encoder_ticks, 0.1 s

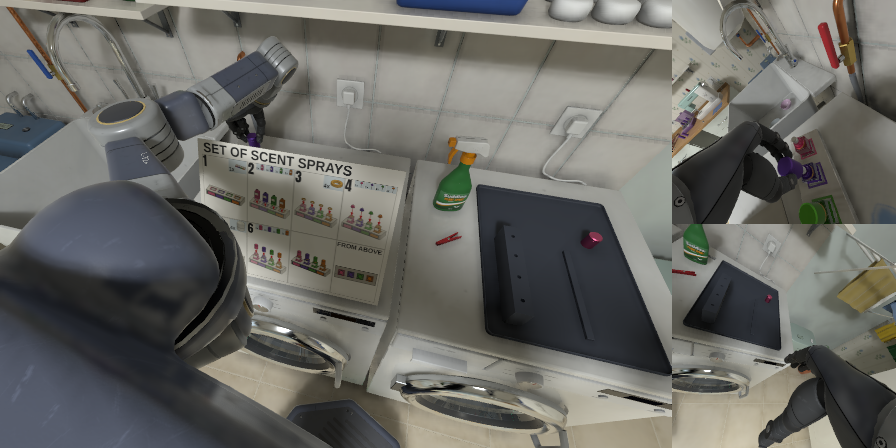R joints 95 49 -58 131 62 -101 10, 344 -341 204, 0 0 -100, 100 0 0, 96, tips 15 -12 123, 21 106 124, 4 106 125, -13 107 122, -28 104 102. L joints 65 86 -88 56 49 -96 99, 462 633 159, 0 0 -100, 36 -93 0, 20, tips 15 -28 124, 23 -62 125, 6 -63 125, -10 -43 56, -22 -42 51. Torso joints 621. Base. Head 39 52. Camera 91 49 625, 48 39 -79, 63 -78 0
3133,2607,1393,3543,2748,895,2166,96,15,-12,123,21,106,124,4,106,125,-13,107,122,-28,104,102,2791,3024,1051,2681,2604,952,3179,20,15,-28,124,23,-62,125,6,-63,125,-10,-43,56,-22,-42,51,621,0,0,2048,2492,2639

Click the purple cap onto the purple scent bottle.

3133,2606,1392,3543,2748,895,2166,96,15,-12,123,21,106,124,4,106,125,-13,107,122,-28,104,102,2788,3018,1048,2667,2598,959,3181,5,17,-54,114,21,-49,120,6,-50,119,-10,-43,55,-21,-41,51,621,0,0,2048,2492,2639
